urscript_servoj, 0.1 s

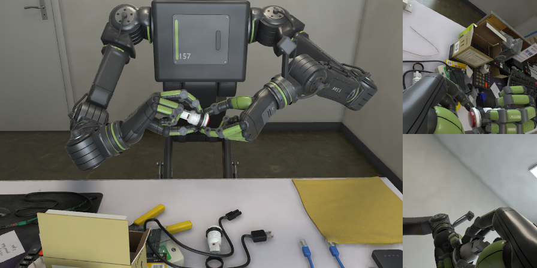R joints 37 18 -23 74 -40 73 91, 496 -25 233, 1 98 -22, -10 22 97, 23, tips 16 29 124, 24 65 125, 6 68 125, -10 40 63, -21 40 57. L joints 56 38 -51 102 89 -52 84, 499 3 230, -27 -94 -22, -86 13 50, 14, tips 15 -27 124, 16 -68 125, 7 -45 63, -10 -43 56, -22 -42 51. Torso joints 356. Camera 1144 -31 499, -91 3 -42, 3 100 1
servoj([0.6531, 0.3179, -0.4054, 1.3000, -0.6939, 1.2678, 1.5941]) # right
rq_move(194) # right
set_thumb([0.016, 0.029, 0.124]) # right
set_index([0.024, 0.065, 0.125]) # right
set_middle([0.006, 0.068, 0.125]) # right
set_ring([-0.010, 0.040, 0.063]) # right
set_little([-0.021, 0.040, 0.057]) # right
servoj([0.9811, 0.6714, -0.8823, 1.7825, 1.5467, -0.9162, 1.4620]) # left
rq_move(217) # left
set_thumb([0.015, -0.027, 0.124]) # left
set_index([0.016, -0.068, 0.125]) # left
set_middle([0.007, -0.045, 0.063]) # left
set_ring([-0.010, -0.043, 0.056]) # left
set_little([-0.022, -0.042, 0.051]) # left
set_torso([0.356])

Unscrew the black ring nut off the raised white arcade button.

servoj([0.6810, 0.3110, -0.4110, 1.2682, -0.6974, 1.3205, 1.5524]) # right
rq_move(233) # right
set_thumb([0.016, 0.043, 0.120]) # right
set_index([0.023, 0.057, 0.123]) # right
set_middle([0.006, 0.058, 0.122]) # right
set_ring([-0.010, 0.040, 0.061]) # right
set_little([-0.020, 0.041, 0.055]) # right
servoj([0.9985, 0.6612, -0.8813, 1.7520, 1.6009, -0.9646, 1.4648]) # left
rq_move(254) # left
set_thumb([0.019, -0.051, 0.116]) # left
set_index([0.019, -0.045, 0.117]) # left
set_middle([0.007, -0.044, 0.064]) # left
set_little([-0.021, -0.042, 0.051]) # left
